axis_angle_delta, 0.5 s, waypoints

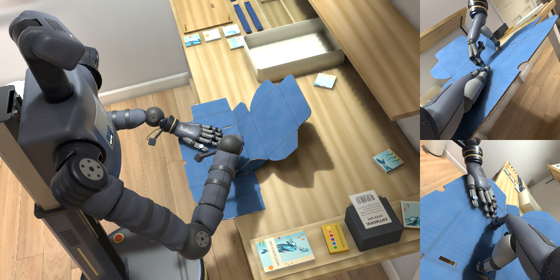R 462 59 797, 15 2 -99, 3 100 2, 85, tips 14 -4 124, 23 95 126, 7 96 125, -10 40 66, -21 39 60. L 373 178 731, 36 -18 -92, -80 44 -40, 29, tips 55 -104 74, 26 -143 98, 4 -152 103, -18 -144 99, -40 -123 85. Base. Camera 350 -924 2030, 3 66 -75, 97 -19 -13

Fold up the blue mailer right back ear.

right position: 0.1 -0.2 -1.3; rotation: -0.95 0.27 -0.16 1.2; gripper: 8.5; thumb: 0.2 0.2 0.1; index: 0.0 0.5 -0.1; middle: 0.0 0.0 0.0; ring: 0.0 0.0 0.0; little: 0.0 0.0 0.0
left position: -2.9 0.3 2.3; rotation: 0.35 0.94 -0.05 2.5; gripper: 2.2; thumb: 0.0 -0.1 0.0; index: 0.1 0.2 0.1; middle: 0.2 0.9 0.8; ring: 0.1 -0.1 0.0; little: 0.0 0.0 0.0
base: 0.0 0.0 0.1
